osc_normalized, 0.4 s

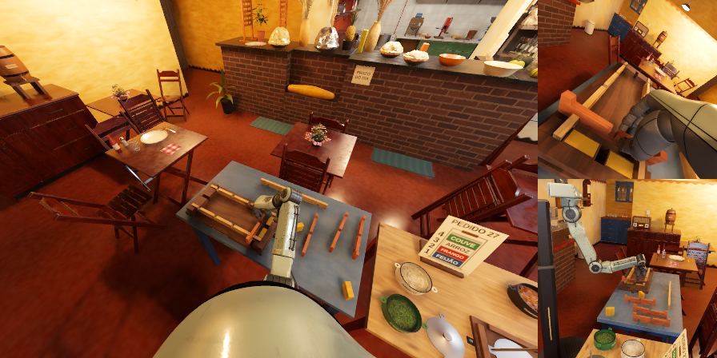R 612 -37 83, 0 5 -100, 61 79 3, 8, tips 19 42 149, 31 69 150, 8 70 149, -14 51 67. Base. Head -7 46. Camera 110 -10 887, 69 -8 -72, -12 -99 0

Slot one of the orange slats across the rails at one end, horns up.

[-0.002, 0.003, -0.063, 0.000, 0.000, 0.000, 0.83, -0.010, -0.116, 0.041, 0.011, 0.066, 0.022, 0.003, 0.057, 0.021, 0.000, 0.000, 0.000, 0.000, 0.000, 0.000, 0.000, 0.000]
